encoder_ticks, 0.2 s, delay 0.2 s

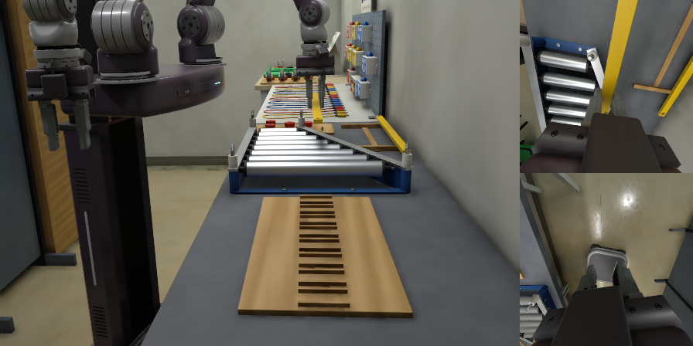R joints 81 -2 36 121 0 25 -14, 102 -444 147, 0 0 -100, -92 -40 0, 40. L joints -5 11 35 107 -1 27 110, 385 162 126, 1 1 -100, 97 24 1, 19. Torso joints 707. Base. Camera 674 -1123 325, -32 91 -28, 95 32 -3
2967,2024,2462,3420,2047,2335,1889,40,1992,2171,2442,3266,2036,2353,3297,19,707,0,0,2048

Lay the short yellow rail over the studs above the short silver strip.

2968,2024,2462,3420,2049,2336,1886,40,1797,2090,2466,3364,2047,2317,3481,0,707,0,0,2048
